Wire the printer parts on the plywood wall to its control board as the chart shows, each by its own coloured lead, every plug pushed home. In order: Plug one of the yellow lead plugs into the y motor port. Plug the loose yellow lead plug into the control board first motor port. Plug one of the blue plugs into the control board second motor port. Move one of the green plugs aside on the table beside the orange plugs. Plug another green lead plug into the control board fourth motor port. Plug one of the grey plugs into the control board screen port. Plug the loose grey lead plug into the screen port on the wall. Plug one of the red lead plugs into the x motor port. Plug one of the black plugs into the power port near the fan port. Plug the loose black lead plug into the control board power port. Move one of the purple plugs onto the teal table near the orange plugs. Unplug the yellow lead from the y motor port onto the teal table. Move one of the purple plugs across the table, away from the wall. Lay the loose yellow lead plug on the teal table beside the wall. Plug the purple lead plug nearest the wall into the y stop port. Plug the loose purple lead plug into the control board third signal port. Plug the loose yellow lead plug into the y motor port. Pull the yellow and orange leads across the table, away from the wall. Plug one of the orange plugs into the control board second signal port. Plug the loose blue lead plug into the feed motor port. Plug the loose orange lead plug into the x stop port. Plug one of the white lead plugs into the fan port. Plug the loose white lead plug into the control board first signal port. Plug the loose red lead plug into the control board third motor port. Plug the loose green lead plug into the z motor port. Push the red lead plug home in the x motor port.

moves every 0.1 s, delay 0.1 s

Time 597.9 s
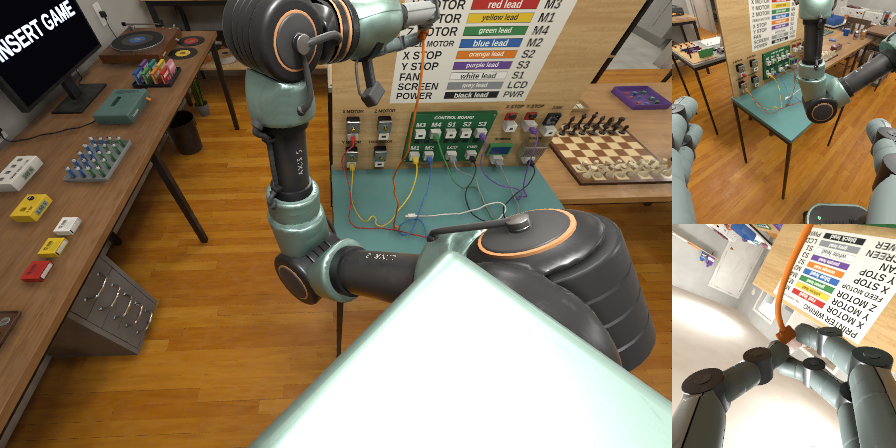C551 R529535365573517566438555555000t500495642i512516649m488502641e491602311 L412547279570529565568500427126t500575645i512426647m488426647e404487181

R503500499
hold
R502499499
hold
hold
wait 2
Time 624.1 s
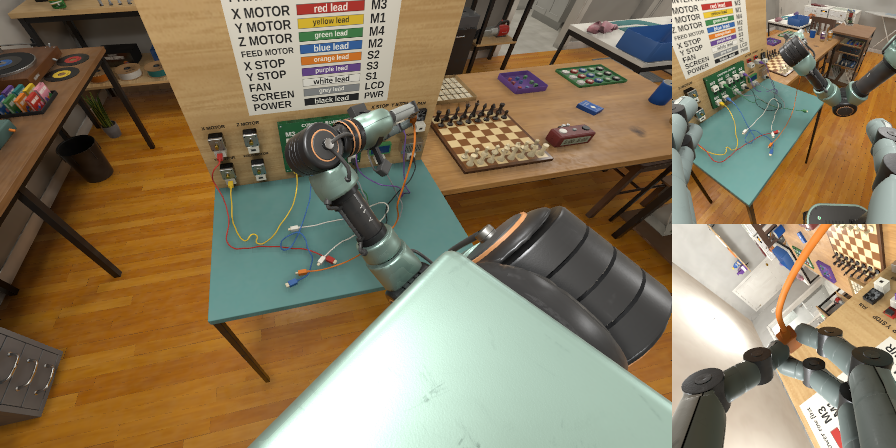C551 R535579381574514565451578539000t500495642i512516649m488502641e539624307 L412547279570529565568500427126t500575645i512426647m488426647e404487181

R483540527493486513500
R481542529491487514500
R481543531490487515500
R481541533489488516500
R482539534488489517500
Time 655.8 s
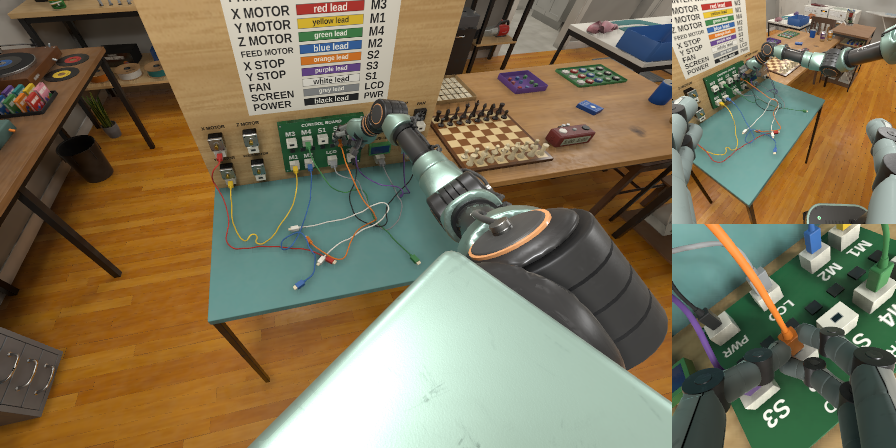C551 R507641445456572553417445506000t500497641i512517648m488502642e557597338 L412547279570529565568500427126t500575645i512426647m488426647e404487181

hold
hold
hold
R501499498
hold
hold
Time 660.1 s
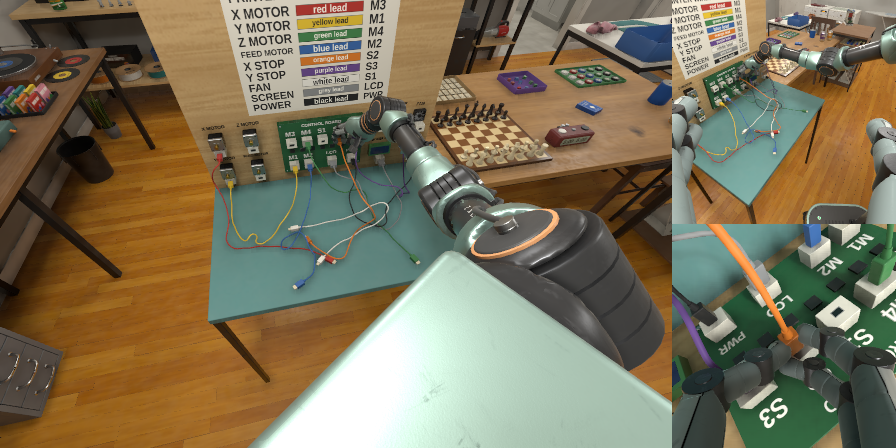C551 R506641448456573552417445506000t500497641i512517648m488502641e552595342 L412547279570529565568500427126t500575645i512426647m488426647e404488183

Rm500490494
Rm500487492
R499500506m500492495
R499500503m500495497
R499500502m500496498
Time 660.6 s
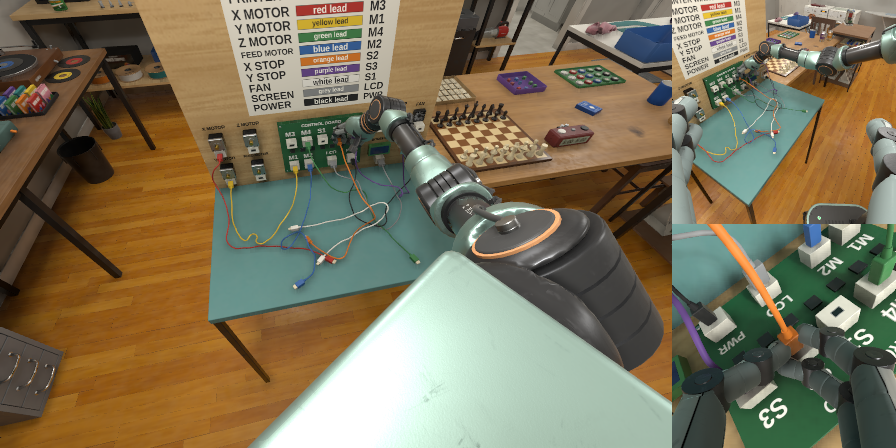C551 R506641449456573552416445506000t500497641i512517648m488501640e551595342 L412547279570529565568500427126t500575645i512426647m488426647e404488183

hold
hold
hold
Rt500492501i500511500m500496498
Rt500487502i500513500
Rt500484502i500513500
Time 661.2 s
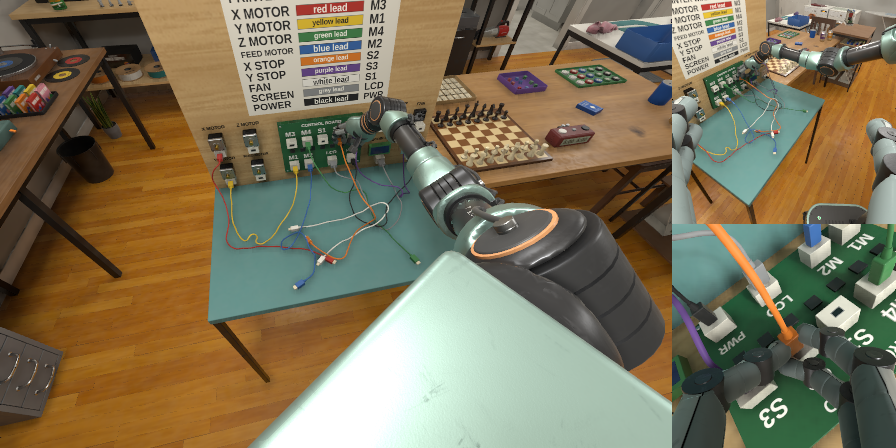C551 R506641448456573553417445506000t500496641i512518648m488502641e553596341 L412547279570529565568500427126t500575645i512426647m488426647e404487183

Rt500494501i500509500m500496498
Rt500503500i500499500m500497500
Rt500507499i500495500m500499501
Rm500501503
Rt500505499i500496500m500503503
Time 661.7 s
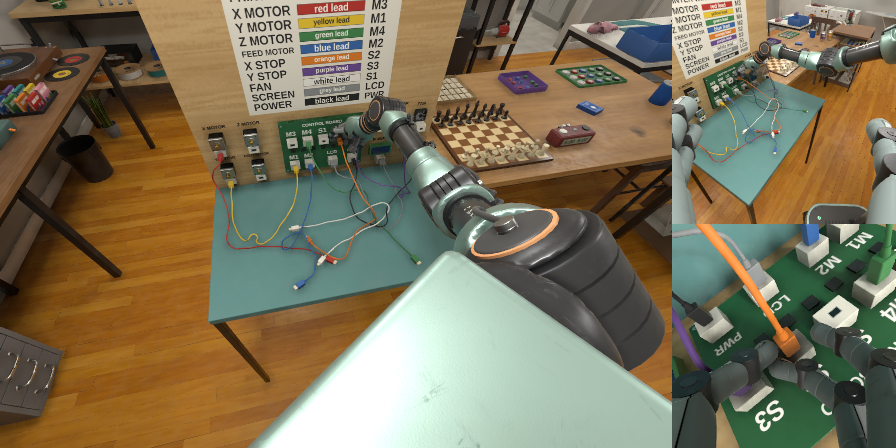C551 R506641448456572553417445506006t500488643i512526648m488496638e553596340 L412547279570529565568500427126t500575645i512426647m488426647e404487181

Rm500504503
R501499501m500505502
Rm500506502
Rm500506501
hold
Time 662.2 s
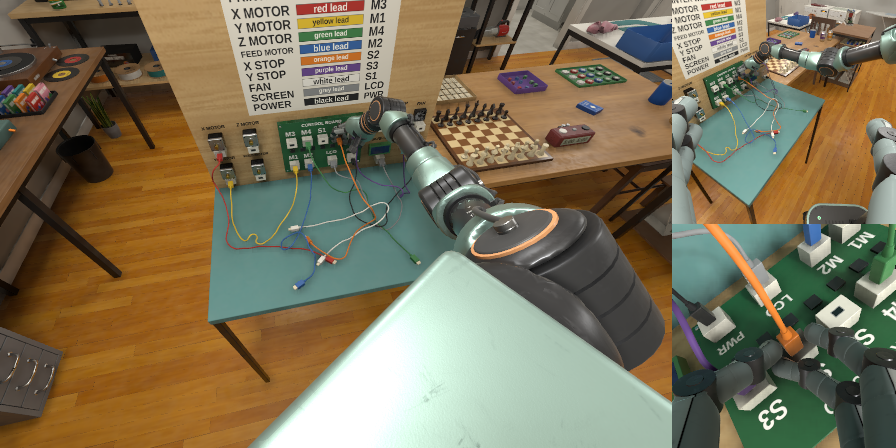C551 R506641448456573553417445506004t500490643i512524648m488498639e553596340 L412547279570529565568500427126t500575645i512426647m488426647e404487182

R501497500t500488503i500496498m500523508
R502493494t500484503i500497498m500529509
R502488485501498500500t500483504m500532510
R501484472502492499500t500488502m500528507
R498482457502484497500t500498500m500506501
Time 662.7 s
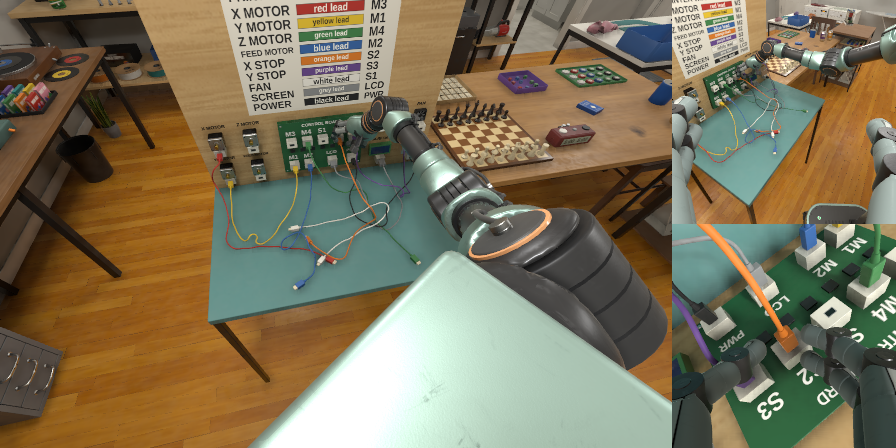C551 R506638444455572553416445504030t500475646i512521646m488525648e557597338 L412547279570529565568500427126t500575645i512426647m488426647e404487181

R492484446503477496500t500504499m500494498
R488488441503474496500m500490498
R486494440503473496500m500493499
R485499440504474497500t500502500m500496500
R486504439504475497500
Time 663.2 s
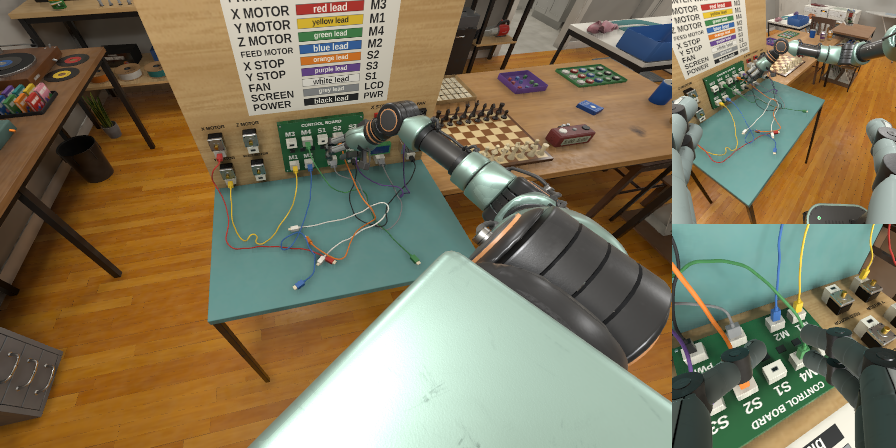C551 R500633415442573536419453466027t500478645i512521646m488522647e579593330 L412547279570529565568500427126t500575645i512426647m488426647e404487181

R487507440504475497500
R489511440504476498500
R490514441504476499500
R490518440505476499500
R490521442505476499500
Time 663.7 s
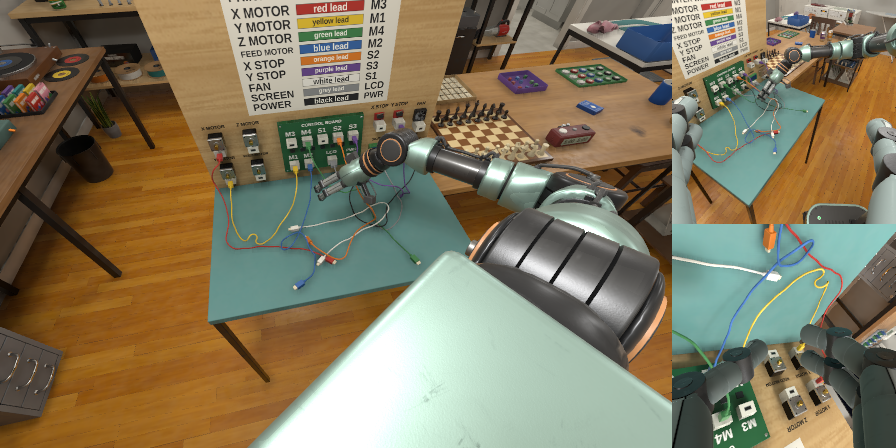C551 R494639384434574515439460431025t500479645i512521646m488521647e592585325 L412547279570529565568500427126t500575645i512426647m488426647e404487181

R491524443505477499500
R492526444505477500500
R493529446505477500500
R494531448505476500500
R495533449505475501500
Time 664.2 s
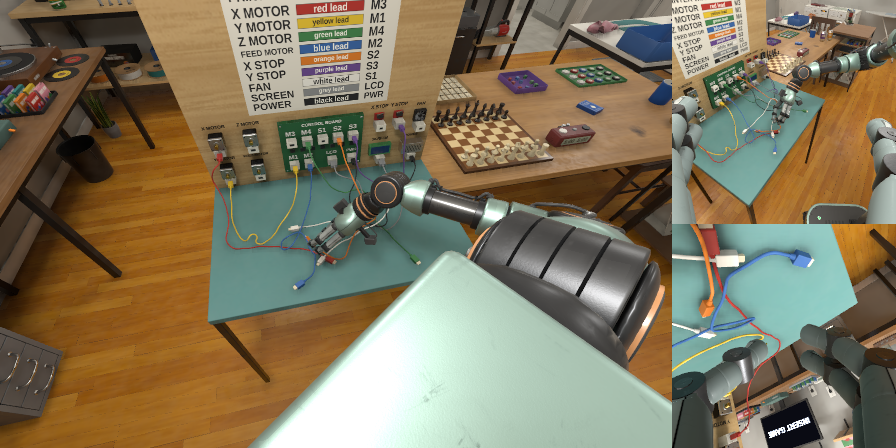C551 R489653355433574494473469409025t500479645i512521646m488521647e593595315 L412547279570529565568500427126t500575645i512426647m488426647e404487182

R496533453505474501500
R498532457506471502500
R500527465506469503500
R503517477505472503500
R504507491504480503500
